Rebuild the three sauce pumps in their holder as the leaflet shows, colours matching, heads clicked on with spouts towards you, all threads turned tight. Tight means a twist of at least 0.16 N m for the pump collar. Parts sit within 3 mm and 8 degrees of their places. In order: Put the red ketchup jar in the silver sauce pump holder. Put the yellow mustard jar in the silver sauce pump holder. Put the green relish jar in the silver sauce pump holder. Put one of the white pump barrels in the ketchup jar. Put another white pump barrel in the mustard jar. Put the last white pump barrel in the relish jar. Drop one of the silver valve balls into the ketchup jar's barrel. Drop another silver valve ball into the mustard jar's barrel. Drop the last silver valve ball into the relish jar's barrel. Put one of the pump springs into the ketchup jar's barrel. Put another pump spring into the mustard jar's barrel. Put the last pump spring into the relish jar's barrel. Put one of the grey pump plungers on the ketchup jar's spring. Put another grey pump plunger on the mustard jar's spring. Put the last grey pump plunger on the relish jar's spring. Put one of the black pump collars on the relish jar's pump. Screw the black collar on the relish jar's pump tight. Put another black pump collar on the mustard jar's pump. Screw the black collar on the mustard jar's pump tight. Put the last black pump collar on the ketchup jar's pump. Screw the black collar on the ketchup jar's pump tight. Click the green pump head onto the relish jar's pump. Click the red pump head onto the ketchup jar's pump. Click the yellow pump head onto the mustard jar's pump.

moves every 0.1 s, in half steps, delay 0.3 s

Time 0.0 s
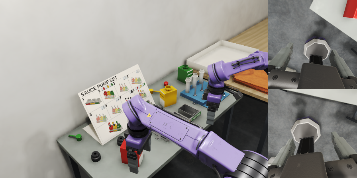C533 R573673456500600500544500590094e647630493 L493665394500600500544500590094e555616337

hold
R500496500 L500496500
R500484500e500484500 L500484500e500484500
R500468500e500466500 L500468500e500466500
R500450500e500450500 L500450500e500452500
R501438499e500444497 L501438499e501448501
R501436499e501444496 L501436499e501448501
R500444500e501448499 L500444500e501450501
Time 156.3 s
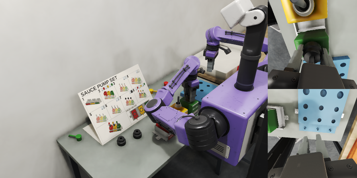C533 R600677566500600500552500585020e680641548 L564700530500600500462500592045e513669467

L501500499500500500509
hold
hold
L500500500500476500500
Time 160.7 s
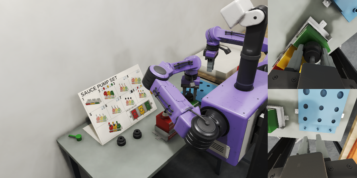C533 R600677566500600500552500585020e680641548 L564701530499600500588500452045e512629467

L501502499499628499500e487554502
L501502499500630500500
L501502499500628500500e492554500
L500502500499628499500
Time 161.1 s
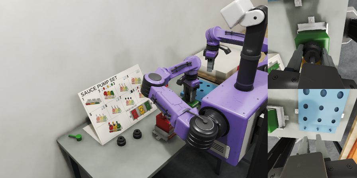C533 R600677566500600500552500585020e680641548 L564701530499600500527500404045e509638467

L500502500499628499500e496550502
L501502499499630499500e501548501
L500502497500630500500e501554499
L500502497500630500500
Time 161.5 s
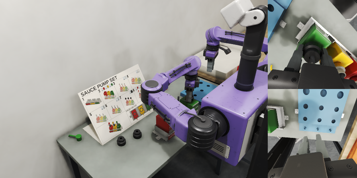C533 R600677566500600500552500585020e680641548 L564701530500600500451500413045e508646468

L500502500500628500500e507550498
L501502499500628500500
L500502500500628500500e511548499
L499502499500630500500
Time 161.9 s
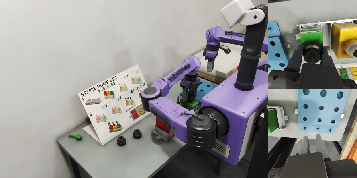C533 R600677566500600500552500585020e680641548 L564701530500600500406500465045e508653467

L499502499500630500500e514544499
L499502499500622500500e517544499
L501502499500604500500
L501502499500582500500
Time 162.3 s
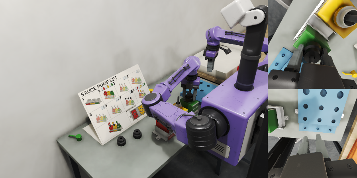C533 R600677566500600500552500585020e680641548 L564701530500600500409500542045e510661467

L501502499500564500500e511522499
L501502499500544500500
hold
L501500499
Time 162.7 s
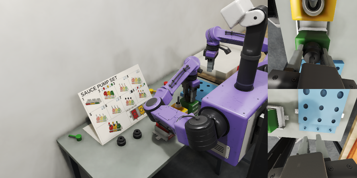C533 R600677566500600500552500585020e680641548 L564701530500600500452500588046e513668467

hold
hold
L501500499500504500510
L501500499500504500509
hold
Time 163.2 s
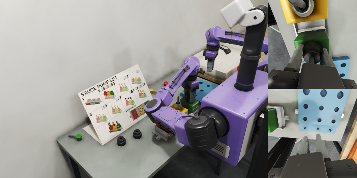C533 R600677566500600500552500585020e680641548 L564701530500600500461500592045e513669467

hold
L500484500
L500454500
L497420500500486500500e491434513
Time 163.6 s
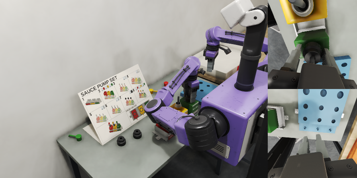C533 R600677566500600500552500585020e680641548 L564701530500600500462500593054e513669467

L493390499500462500500e487404512
L477382496500436500504
L454386491500414500500
L425424484499402499500
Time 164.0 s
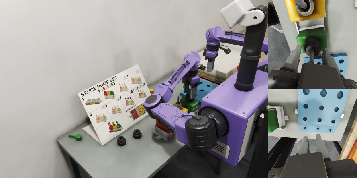C533 R600677566500600500552500585020e680641548 L564692530500600500458500591054e512664468

L401476479499398499500e432452450
L387526474500396500500
L385554467500396500500
L387564461500396500504e425510422
